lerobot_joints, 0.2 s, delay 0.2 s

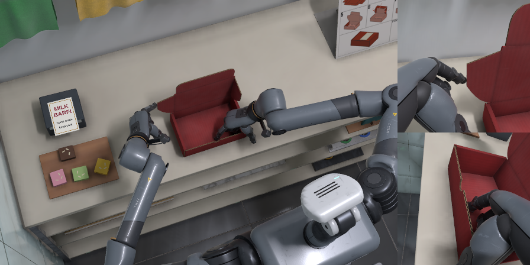R joints 59 62 -80 121 70 -43 25, 455 -43 20, -25 2 -97, 58 80 -14, 72, tips 17 -12 122, 29 107 123, 6 44 75, -13 40 67. L joints 15 68 -28 122 54 -40 64, 567 181 120, 6 -59 -80, -100 -4 -4, 68, tips 16 12 122, 29 -101 125, 6 -43 75, -13 -40 66. Torso joints 670. Base. Camera -21 435 1779, 29 -20 -94, -42 -91 6
{"right_j1.pos": 59.0, "right_j2.pos": 62.1, "right_j3.pos": -80.1, "right_j4.pos": 121.5, "right_j5.pos": 69.5, "right_j6.pos": -42.8, "right_j7.pos": 25.1, "right_grip.pos": 75, "right_thumb_x.pos": 17.4, "right_thumb_y.pos": -12.5, "right_thumb_z.pos": 121.6, "right_index_x.pos": 29.2, "right_index_y.pos": 107.1, "right_index_z.pos": 122.7, "right_middle_x.pos": 5.6, "right_middle_y.pos": 44.1, "right_middle_z.pos": 75.0, "right_ring_x.pos": -13.1, "right_ring_y.pos": 40.2, "right_ring_z.pos": 67.1, "left_j1.pos": 15.2, "left_j2.pos": 68.0, "left_j3.pos": -28.2, "left_j4.pos": 122.2, "left_j5.pos": 54.2, "left_j6.pos": -40.2, "left_j7.pos": 64.3, "left_grip.pos": 71, "left_thumb_x.pos": 16.4, "left_thumb_y.pos": 12.4, "left_thumb_z.pos": 121.7, "left_index_x.pos": 28.6, "left_index_y.pos": -101.4, "left_index_z.pos": 125.0, "left_middle_x.pos": 5.6, "left_middle_y.pos": -43.5, "left_middle_z.pos": 74.7, "left_ring_x.pos": -13.1, "left_ring_y.pos": -40.3, "left_ring_z.pos": 66.4, "t1.pos": 670.0, "forward.pos": 0.0, "left.pos": 0.0, "turn_left.pos": 0.0}

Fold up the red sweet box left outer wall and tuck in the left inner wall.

{"right_j1.pos": 60.2, "right_j2.pos": 59.0, "right_j3.pos": -82.1, "right_j4.pos": 118.4, "right_j5.pos": 71.3, "right_j6.pos": -47.5, "right_j7.pos": 25.1, "right_grip.pos": 59, "right_thumb_x.pos": 17.5, "right_thumb_y.pos": -12.5, "right_thumb_z.pos": 121.6, "right_index_x.pos": 27.5, "right_index_y.pos": 90.3, "right_index_z.pos": 126.6, "right_middle_x.pos": 5.6, "right_middle_y.pos": 44.0, "right_middle_z.pos": 74.2, "right_ring_x.pos": -13.0, "right_ring_y.pos": 40.3, "right_ring_z.pos": 66.9, "left_j1.pos": 11.8, "left_j2.pos": 66.7, "left_j3.pos": -28.8, "left_j4.pos": 128.8, "left_j5.pos": 41.1, "left_j6.pos": -45.4, "left_j7.pos": 71.3, "left_grip.pos": 72, "left_thumb_x.pos": 16.5, "left_thumb_y.pos": 12.6, "left_thumb_z.pos": 121.6, "left_index_x.pos": 28.9, "left_index_y.pos": -105.9, "left_index_z.pos": 123.0, "left_middle_x.pos": 5.6, "left_middle_y.pos": -43.5, "left_middle_z.pos": 74.8, "left_ring_x.pos": -13.2, "left_ring_y.pos": -40.3, "left_ring_z.pos": 66.5, "t1.pos": 668.6, "forward.pos": 0.0, "left.pos": 0.0, "turn_left.pos": 0.0}
